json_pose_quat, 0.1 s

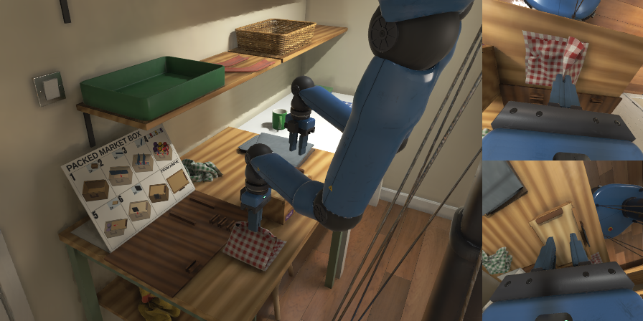R 438 -319 207, 0 0 -100, -96 28 0, 30. L 422 18 104, 0 8 -100, 1 100 8, 4. Base. Camera 6 806 815, 44 -76 -48, -86 -51 0
{"right": {"position": [0.438, -0.319, 0.207], "rotation": [0.000, -0.599, 0.801, -0.001], "gripper": 0.030}, "left": {"position": [0.422, 0.018, 0.104], "rotation": [0.002, 0.004, 0.999, 0.038], "gripper": 0.004}, "base": [0.000, 0.000, 0.000]}

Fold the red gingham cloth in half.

{"left": {"position": [0.423, -0.002, 0.090], "rotation": [0.001, 0.004, 0.998, 0.056], "gripper": 0.000}}
